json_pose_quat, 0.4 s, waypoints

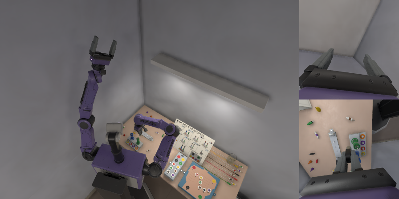R 446 -10 201, 0 0 -100, -93 37 0, 16. L 341 89 1160, 36 -32 87, 69 -54 -48, 94. Base. Camera -369 -332 1577, 66 18 -73, 26 -97 -1
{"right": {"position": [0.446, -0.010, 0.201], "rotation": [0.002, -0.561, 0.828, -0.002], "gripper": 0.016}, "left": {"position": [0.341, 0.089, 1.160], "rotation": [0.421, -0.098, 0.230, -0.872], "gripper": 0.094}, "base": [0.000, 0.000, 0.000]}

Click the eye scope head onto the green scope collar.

{"right": {"position": [0.417, 0.009, 0.214], "rotation": [-0.001, -0.551, 0.834, 0.000], "gripper": 0.000}}
